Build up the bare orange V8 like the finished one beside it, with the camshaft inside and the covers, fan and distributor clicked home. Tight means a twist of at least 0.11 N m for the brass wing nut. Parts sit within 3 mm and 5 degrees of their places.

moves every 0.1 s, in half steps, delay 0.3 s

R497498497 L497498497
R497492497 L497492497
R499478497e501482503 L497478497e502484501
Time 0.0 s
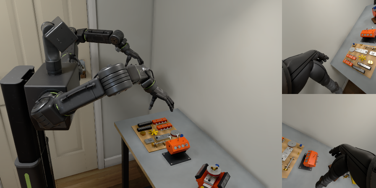C527 R525654518500600500600500504081t513490603i518589604m503590605r489590602l476588586e479587448 L491641615500600500400500496081t513510603i518411604m503410605r489410602l476412586e396603636

R498460499e501464503 L498460499e502466501
R498446499e501450503 L498446499e502452501
R496442498e500448500 L496442498e502448501
R497448497e502450501 L497446497e502450501
R497462497e504458502 L497460497e502454501
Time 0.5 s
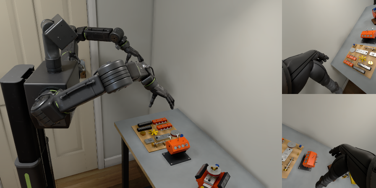C527 R526649518500600500600500504081t513490603i518589604m503590605r489590602l476588586e479584448 L491637615500600500400500496081t513510603i518411604m503410605r489410602l476412586e396600636

hold
hold
hold
hold
hold
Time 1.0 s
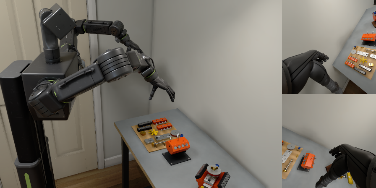C527 R525641518500600500600500504081t513490603i518589604m503590605r489590602l476588586e479574448 L491628615500600500400500496081t513510603i518411604m503410605r489410602l476412586e396590636

hold
B504505507
B512514521
B521526538
B528536552
B532543562
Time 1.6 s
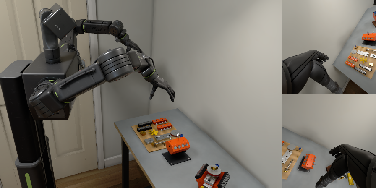C527 R526640521500600500600500505081t513490603i518589604m503590605r489590602l476588586e480574449 L490627617500600500400500495081t513510603i518411604m503410605r489410602l476412586e396590637

B535546567
B534546566
B531541559
R493494489 B525533548
B518523534
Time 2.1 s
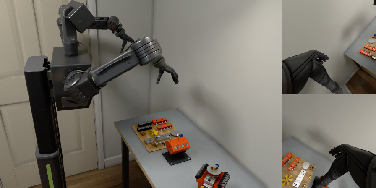C527 R536641573499600499596501526081t513490603i518589604m503590605r489590602l476588586e504574488 L481629659500600499404499474081t513510603i518411604m503410605r489410602l476412586e385590655

B509511518
hold
hold
hold
hold
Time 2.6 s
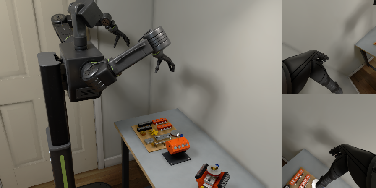C527 R535641605500600499592500539081t513490603i518589604m503590605r489590602l476588586e517574520 L469628683500600499408500461081t513510603i518411604m503410605r489410602l476412586e372589668

hold
hold
hold
hold
hold
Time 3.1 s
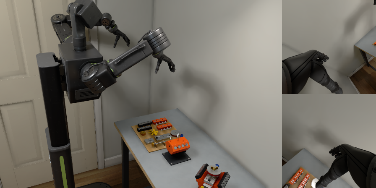C527 R535641603500600500592500539081t513490603i518589604m503590605r489590602l476588586e517574521 L469628681500600500408500461081t513510603i518411604m503410605r489410602l476412586e373590668

hold
hold
hold
hold
Ri501500500r500489501l500497502
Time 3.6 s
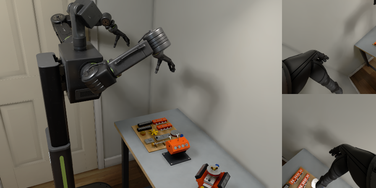C527 R536641603500600500592500539081t513490603i518589604m503590605r489590602l476588586e517574521 L469628681500600500408500461081t513510603i518411604m503410605r489410602l476412586e373590668

Rm501500500r500467495l501480506
Ri502500500m502500500r501448473l505453495
Rr502456458l506448471
Rr502477459l504466461
Rr501495477l501490471
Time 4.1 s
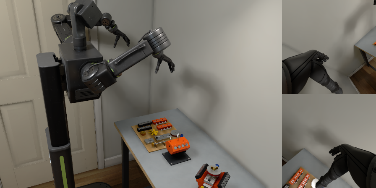C527 R536641603500600500592500539081t513490603i519589604m504590605r489567601l477576591e517574521 L469628681500600500408500461081t513510603i518411604m503410605r489410602l476412586e373590668

Rl500502488
Rt500501500i500497501m500499500r500500498l501501495
R500506492499494501500t500506501i500491501m500493500
R500518486497486506500t500511501i500486501m500488500
R500536477494474511500t500515501i500488500m500488500l500500499
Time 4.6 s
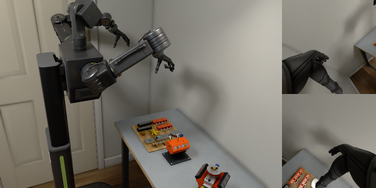C527 R536641603500600500592500539081t513489603i520589604m505590605r492534556l482533553e517574521 L469628682500600500408500461081t513510603i518411604m503410605r489410602l476412586e373590668

R500554469490460516500i500497500m500489500
R503568460486450520500t500505500i500496500m500495500
R503576458486444523500t500503500i500499500m500499500
R503578455486442523500t500514499i500492500m500495499r500501498l500500499e528562463
R501580456489440523500t500501500i500499500m500498500r500501500e524562467
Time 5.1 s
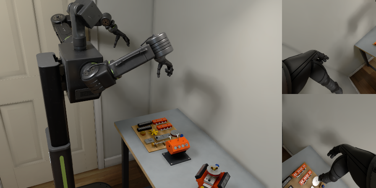C527 R535648600493600494584509554058t513505605i520575606m505575605r492533556l482533550e520578517 L469628682500600500408500461081t513510603i518411604m503410605r489410602l476412586e373590668

R500584452492438520500
R500590449500438517500i500502500r500500501
R499594445507436513500
R500596443511436511500l500500501
R500598441514436508500
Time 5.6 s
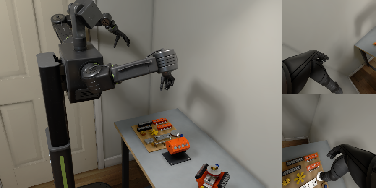C527 R536666590483596479548527583051t513508605i520572606m505572605r492534556l482533550e526592508 L469628682500600500408500461081t513510603i518411604m503410605r489410602l476412586e373590668

R500602441517438506500e500590452
R497606438521440499500e493588451
R497608435524442493500e486586446
R496610434527446487500e479584442
R499610434528450486500
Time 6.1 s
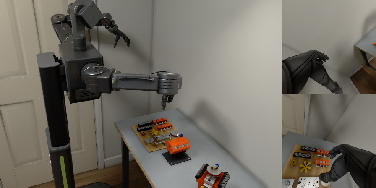C527 R536688578485597481502520598053t513506605i520572606m505572605r492534556l482533550e528612497 L469628681500600500408500461081t513510603i518411604m503410605r489410602l476412586e373590668

R497598443525458486500
R499584459517470489500
R499566476510482493500
R499550487
R499532496
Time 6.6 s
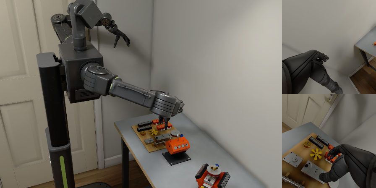C527 R536711565498600497466502594053t513506605i520572606m505572605r492534556l482533550e524630485 L469628681500600500408500461081t513510603i518411604m503410605r489410602l476412586e373590668

hold
hold
hold
hold
hold
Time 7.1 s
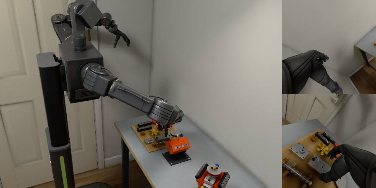C527 R536720563500600500461500592053t513506605i520572606m505572605r492534556l482533550e522638485 L469628681500600500408500461081t513510603i518411604m503410605r489410602l476412586e373590668

hold
R497498497
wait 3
R501512499501500499500
R504528499
R504538499
R503538500t500501500i500499500m500499500e499522518
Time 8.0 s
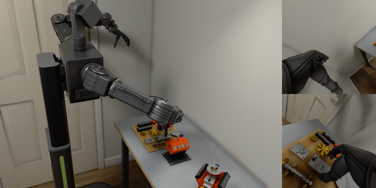C527 R536720563500600500461500592053t513506605i520572606m505572605r492534556l482533550e522638485 L469628681500600500408500461081t513510603i518411604m503410605r489410602l476412586e373590668

R500528500t500505500m500498500r500500499l501500499e499512513
R499516499t500502500
Rt500502500
Rt500506500i500496500m500496500r500500499l500500499
R499500499t500503500r500500501l500500501
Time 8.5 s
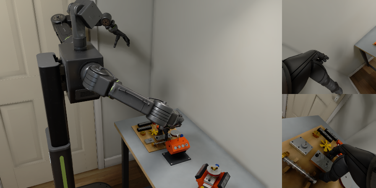C527 R537727563500600500461500592050t513509605i520571606m505571605r492534555l482533550e521642487 L469628681500600500408500461081t513510603i518411604m503410605r489410602l476412586e373590668

Rt500503500i500496500m500495500r500500501l500500501
Ri500499500m500499500
Rt500506499i500497499m500497499r500500499l500500499
Rt500503500i500496500m500497500r500500499l500500499
Rt500504500i500497500m500497500
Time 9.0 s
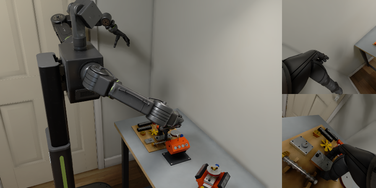C527 R536728563501600500461500592041t513513605i520567606m505566605r492534556l482533550e521642488 L469628681500600500408500461081t513510603i518411604m503410605r489410602l476412586e373590668

Rt500508499i500496500m500495499r500500498l500500499
R500496497t501515497i500494499m500493498l501500498
R500482497r500500498
R499466499t501515497i499492499m500491498r500500498l501500498
R499454499r500500498l500500498
R499452499r500500498
R497466497r500500498l500500498
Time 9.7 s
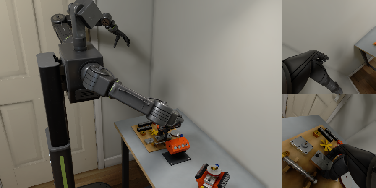C527 R537727563501600500461500592036t513516604i520564605m505564605r492534553l483533548e521642487 L469628681500600500408500461081t513510603i518411604m503410605r489410602l476412586e373590668

hold
Rr500500498l500501498
hold
hold
R500484494r500501498l500501499
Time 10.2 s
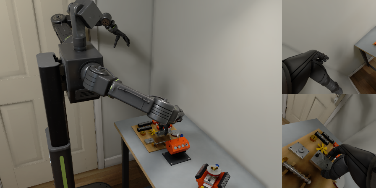C527 R536719563501600500461500592035t513516604i520564605m505564605r492534550l482533545e522637485 L469628681500600500408500461081t513510603i518411604m503410605r489410602l476412586e373590668

R503468489
R508446472500498500500e499464470
R515432453
R521422439r499501499
R523418432499498501500
R525418426
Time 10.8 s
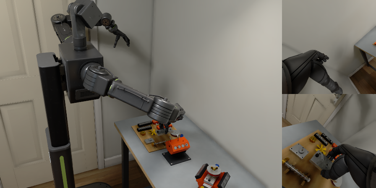C527 R537714562501600500461500592035t513516604i520564605m505564605r492535548l482535543e522635482 L469628681500600500408500461081t513510603i518411604m503410605r489410602l476412586e373590668

R527420422499498501500
R528428418
R530434414
R531444412500498500500e473474459
R531454412e476474465
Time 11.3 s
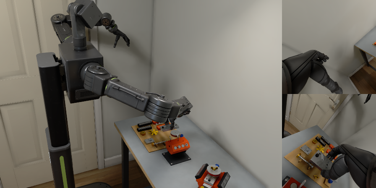C527 R542699549501600500460500592035t513516604i520564605m505564605r491535547l482535543e517626469 L469628681500600500408500461081t513510603i518411604m503410605r489410602l476412586e373590668

R525474426499498501500e482488476
R517494446499498501500e490498487
R510512470
R504522487
R500518497
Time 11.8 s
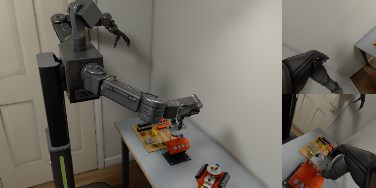C527 R549686529500600500459500591035t513516604i520564605m505564605r491535547l482535543e511620459 L469628681500600500408500461081t513510603i518411604m503410605r489410602l476412586e373590668

hold
hold
hold
R499506499
R500512500
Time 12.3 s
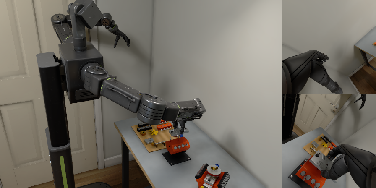C527 R551689525500600499458500591035t513516604i520564605m505564605r491535547l482535543e511621459 L469628681500600500408500461081t513510603i518411604m503410605r489410602l476412586e373590668

R500516500501500499500
R500516500
R497514500
R497514500
hold
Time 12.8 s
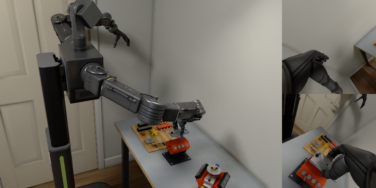C527 R551691525500600500458500591035t513516604i520564605m505564605r491535547l482535543e511622460 L469628681500600500408500461081t513510603i518411604m503410605r489410602l476412586e373590668

R499504499
hold
hold
hold
R499510499
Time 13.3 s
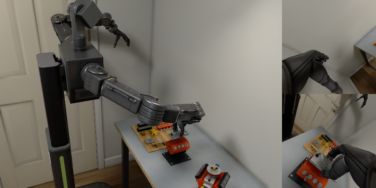C527 R551693525500600500458500591035t513516604i520564605m505564605r491535547l482535543e511623460 L469628681500600500408500461081t513510603i518411604m503410605r489410602l476412586e373590668

R499520499501500501500
R499530499
R497532500
R497532500
R497528500
R499522499
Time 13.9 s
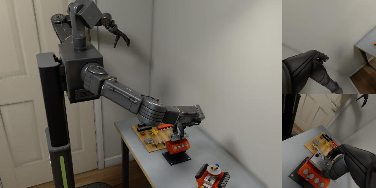C527 R551697525500600500458499591035t513516604i520564605m505564605r491535547l482535543e512624461 L469628681500600500408500461081t513510603i518411604m503410605r489410602l476412586e373590668

R499516499
R499510499
hold
hold
hold
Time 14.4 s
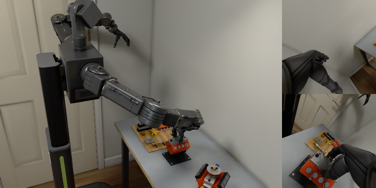C527 R551703525500600501458499591035t513516604i520564605m505564605r491535547l482535543e512627462 L469628681500600500408500461081t513510603i518411604m503410605r489410602l476412586e373590668

R499502499499500501500t500511498i500494499m500494499r500501500
Rt500504500i500498500m500498500r500501500
Rt500499500i500501500m500501500r500499500
R499500499t500499500i500502500m500501500r500499500
R499486499t500498500i500502500m500502500
R499466499t500498500i500502500m500502500
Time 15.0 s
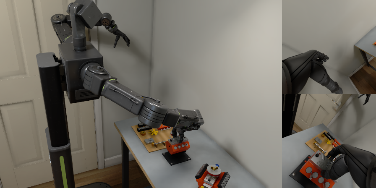C527 R551703525499600500458500591037t513515605i520564606m505564605r491536547l482535543e513627463 L469628681500600500408500461081t513510603i518411604m503410605r489410602l476412586e373590668

R497444500t500494500i500505500m500506500r500500501l500500501e499474490
R497434500t500494500i500505500l500499503
R499436499r500499505
R499446499r500499504l501499505
R499466499
R499484499r500500502l501499503
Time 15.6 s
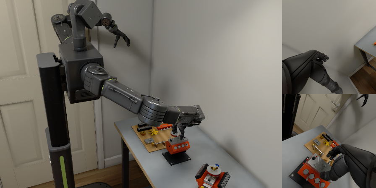C527 R551695525499600500458500591048t513510605i520570606m505570605r491535548l482534544e512624461 L469628681500600500408500461081t513510603i518411604m503410605r489410602l476412586e373590668

Rr500500502
Rl500500501
Rr500500502
hold
Rt500495500i500507499m500503500r500500502
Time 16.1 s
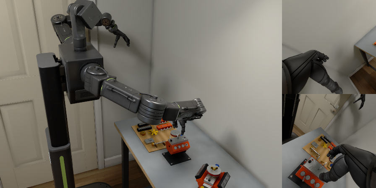C527 R551688525499600500458500591051t513507605i520571605m505571605r492534553l482533549e511621459 L469628681500600500408500461081t513510603i518411604m503410605r489410602l476412586e373591668

Rt500483498i500520495m500513498r500499511l500499504
Rt498471493i498530490m499527493r498519535l499505525
Rt500468485i498529487m498533487r495555539l495534538
Rt500477486i498521488m498524489r497571523l490565522
Rt500488490m499515491r500560500l493565499
Rt500493495l495542483
